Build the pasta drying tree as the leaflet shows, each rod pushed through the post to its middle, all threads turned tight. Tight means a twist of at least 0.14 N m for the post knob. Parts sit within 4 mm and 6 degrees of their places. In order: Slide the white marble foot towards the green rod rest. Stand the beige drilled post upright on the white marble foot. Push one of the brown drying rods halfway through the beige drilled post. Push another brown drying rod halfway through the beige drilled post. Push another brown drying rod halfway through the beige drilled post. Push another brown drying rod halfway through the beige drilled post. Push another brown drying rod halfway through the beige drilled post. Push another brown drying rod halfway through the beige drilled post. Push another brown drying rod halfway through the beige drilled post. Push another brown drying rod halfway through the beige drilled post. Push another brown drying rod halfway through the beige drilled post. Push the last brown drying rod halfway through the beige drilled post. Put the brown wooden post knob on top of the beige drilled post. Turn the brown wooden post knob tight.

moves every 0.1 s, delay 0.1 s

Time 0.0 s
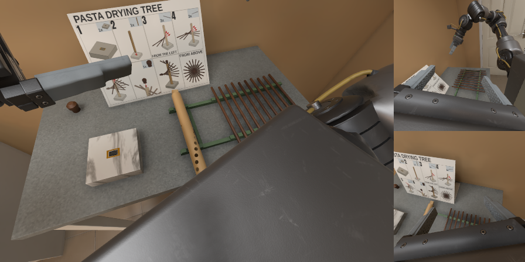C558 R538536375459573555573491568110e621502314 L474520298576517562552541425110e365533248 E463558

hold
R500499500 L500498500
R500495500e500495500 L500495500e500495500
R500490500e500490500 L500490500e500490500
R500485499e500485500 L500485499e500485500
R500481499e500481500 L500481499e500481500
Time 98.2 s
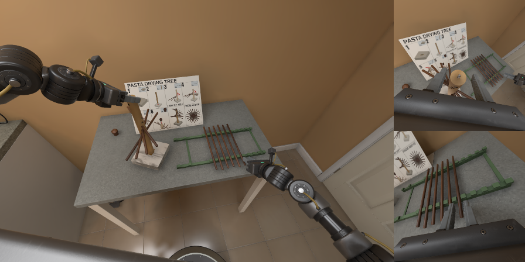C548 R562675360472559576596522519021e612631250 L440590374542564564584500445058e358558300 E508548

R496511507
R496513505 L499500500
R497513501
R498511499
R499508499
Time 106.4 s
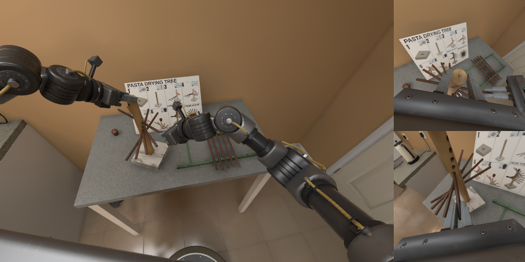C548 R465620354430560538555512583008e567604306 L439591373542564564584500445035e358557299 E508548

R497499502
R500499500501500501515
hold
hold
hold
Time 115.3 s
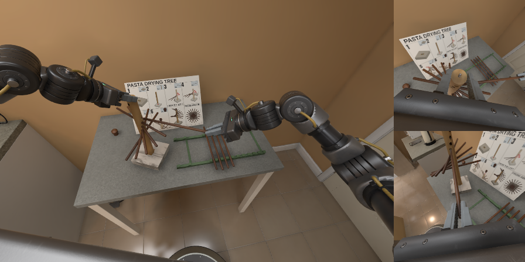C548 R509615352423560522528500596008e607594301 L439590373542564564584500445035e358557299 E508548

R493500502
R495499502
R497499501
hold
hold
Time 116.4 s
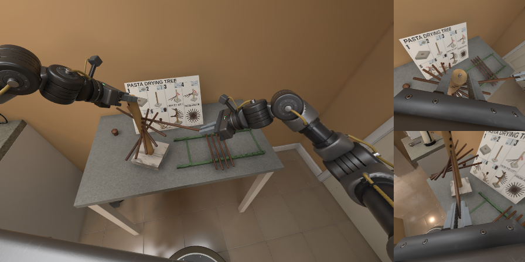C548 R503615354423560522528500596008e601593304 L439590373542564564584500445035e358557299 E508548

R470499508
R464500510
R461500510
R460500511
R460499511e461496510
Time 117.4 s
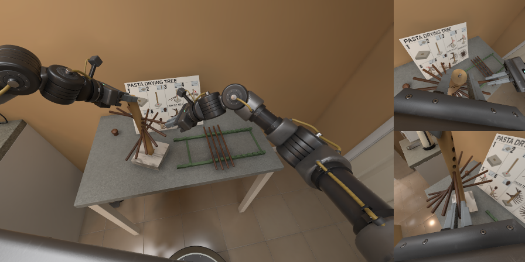C548 R469615364423560522527500596008e571589314 L439591373542564564584500445035e358557299 E508548

R498500500500500501515
hold
hold
hold
hold
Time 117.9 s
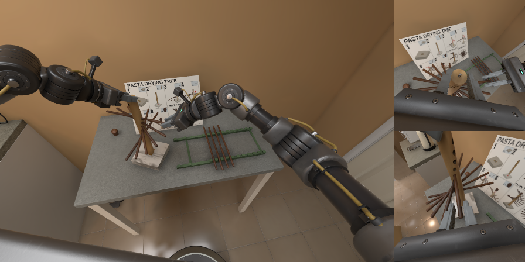C548 R467615364423560522527500596020e569588314 L439590373542564564584500445035e358557299 E508548

hold
R505496498
R510493497
R518487495
R525484493500501500500
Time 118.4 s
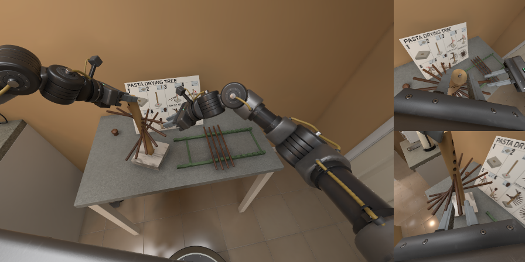C548 R469614363423560522528500596023e571588314 L439591373542564564584500445035e358557299 E508548

R534488492499505501500
R539499492498508502500
R542514493497512502500
R544526495497516503497
R544535496496518504500e534540466
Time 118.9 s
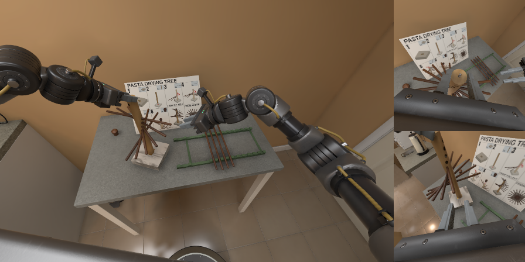C548 R488613360426559531541503591023e586593310 L439590373542564564584500445035e358557299 E508548

R543537497496519505500
R543537497497519504500
R544538496497520504500
R544537496496520504500
R545539496496520504500
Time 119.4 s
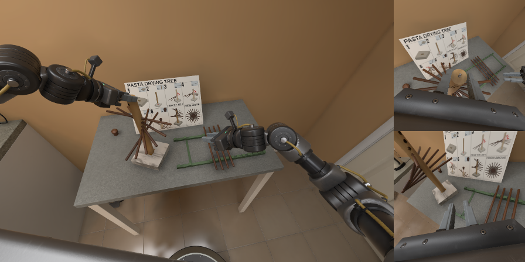C548 R508630359434556550566512574020e603611290 L439590373542564564584500445035e358557299 E508548

R546538497497519504500
R546539496497519504500
R545538496497520504500
R544537496497520504500
R542538496497519504500
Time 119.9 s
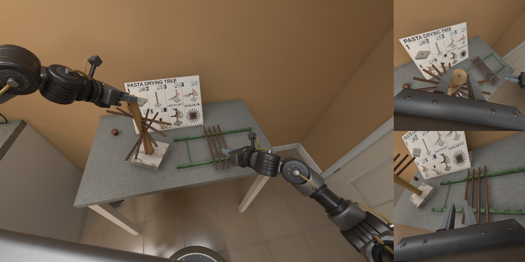C548 R532651357450556566586522546020e613623267 L439590373542564564584500445035e358557299 E508548

R539538497497518504500
R528536499498514503500
R516532502499509502500
R505524504499505501500
R499516504
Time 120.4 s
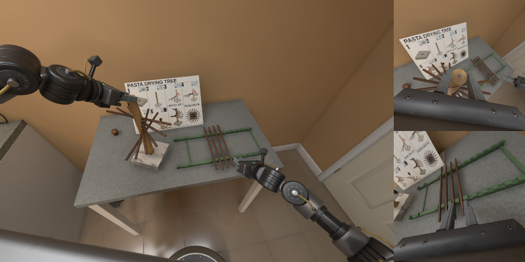C548 R549671356467557575594529519020e613629253 L439590373542564564584500445035e358557299 E508548

R497508502
hold
hold
hold
R499502503
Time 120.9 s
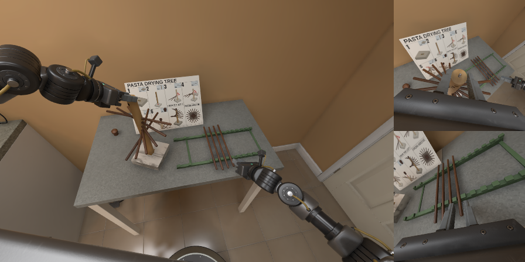C548 R548674357467558575594530518020e611631253 L439590373542564564584500445035e358557299 E508548

R497505506
R495508507
R494511506
R494513503
R495513500
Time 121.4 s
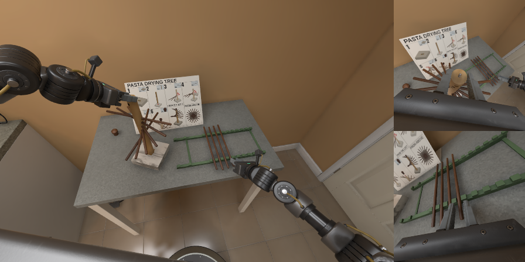C548 R546678360467558575594529518020e608632255 L439590373542564564584500445035e358557299 E508548

R497510499500501500500
R498507499
R499504499
hold
hold
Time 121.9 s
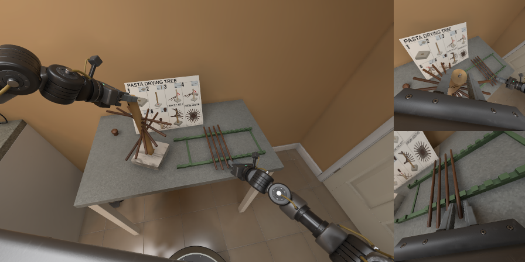C548 R545682360468558575594529518020e605633255 L439590373542564564584500445035e358557299 E508548

R501500500500500500479
hold
hold
hold
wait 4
R500495499
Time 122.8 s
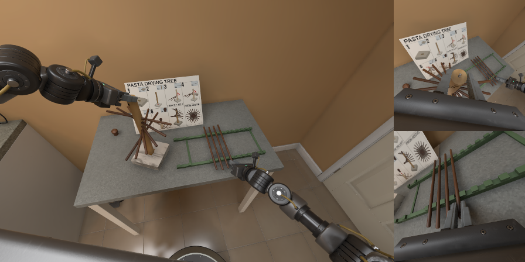C548 R545682360468558575594529518008e605633255 L439590373542564564584500445035e358557299 E508548

R500490500e501500498
R499482501501498500500
R498475501502496499500
R496470503503492498500
R494468505504488497500
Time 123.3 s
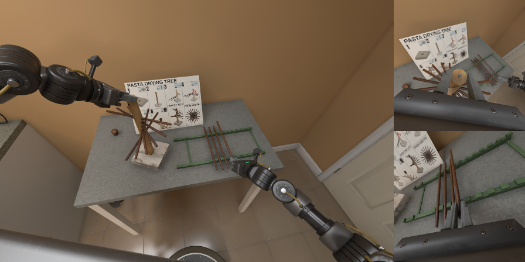C548 R544674360466557575594528521008e607632256 L439590373542564564584500445035e358557299 E508548

R492467507505484496500
R491467508505482496500
R490468508505481496500
R490468508506481495500
R490468507506481495500
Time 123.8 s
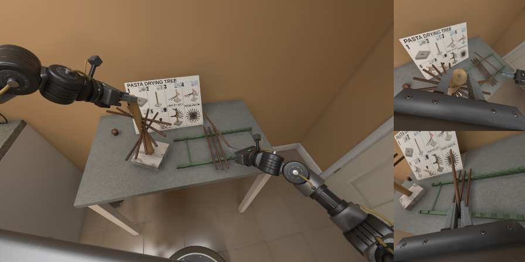C548 R540659364451554568586519547008e614623266 L439590373542564564584500445035e358557299 E508548

R491468507506481495500
R491467507506481496500
R491468507506481496500
R491469507506481495500
R491468507506481495500
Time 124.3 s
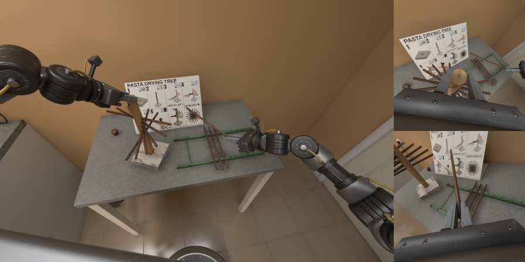C548 R535643368434552555567506574008e618611279 L439590373542564564584500445035e358557299 E508548

R491468506506481495500
R492468506506481495500
R492468507506481495500
R492469507506481495500
R492468507506481496500
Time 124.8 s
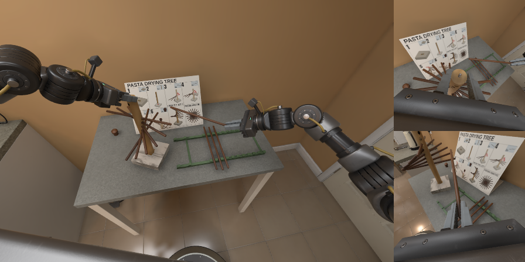C548 R531626371424553536538492592008e616595294 L439590373542564564584500445035e358557299 E508548

R492469506506481495500
R491471505505482495500
R488474505505484496500
R482483504504488497500
R476491502503491497500
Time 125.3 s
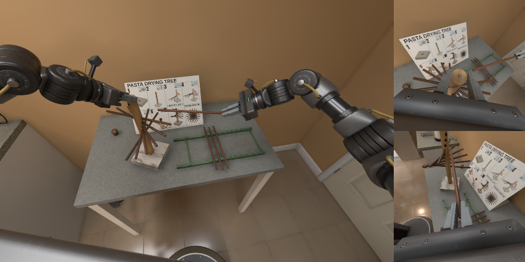C548 R525610375419557514503479598008e608576307 L439590373542564564584500445035e358557299 E508548

R473498500
R474502500
R480503499
R489501499
R496499499
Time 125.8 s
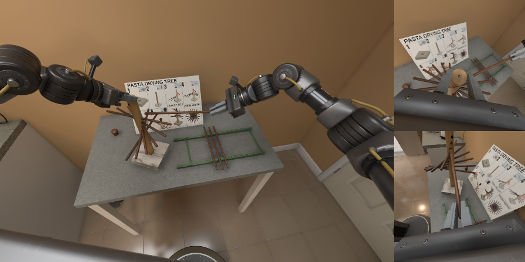C548 R513610375420559511497478597008e598573313 L439590373542564564584500445035e358557299 E508548

hold
hold
hold
R498500499
R495500499
R493500499e494505500
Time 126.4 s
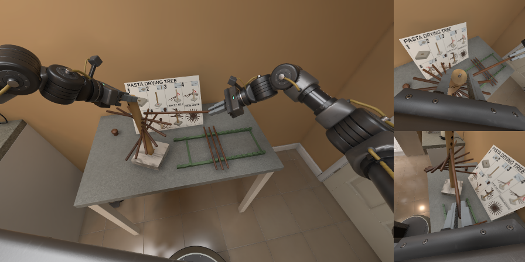C548 R512610375420559511497478597008e598573313 L439590373542564564584500445035e358557299 E508548

R492500499
R492500498
R494500499
R496499499
R499500499
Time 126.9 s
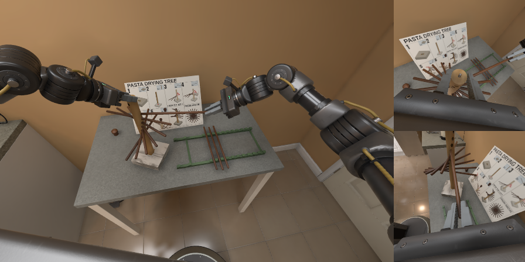C548 R508610375420559511497478597008e595574314 L439590373542564564584500445035e358557299 E508548

hold
hold
R498499499
R494499499
R487499499
R482500499
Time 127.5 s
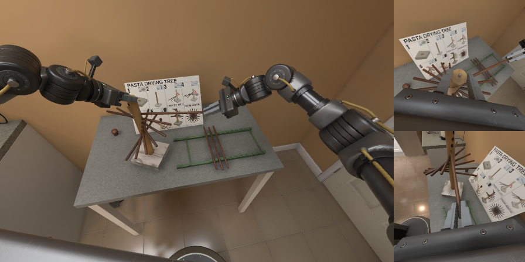C548 R507610375420559511497478597008e594574314 L439590373542564564584500445035e358557299 E508548

R475500499
R470500499
R463499498
R460499498
R458499498
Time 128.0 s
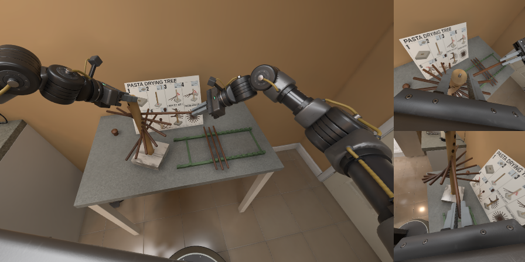C548 R495610374420559511497478597008e585575316 L439590373542564564584500445035e358557299 E508548

R459500498
R461500498
R466499498
R475499498
R484499499
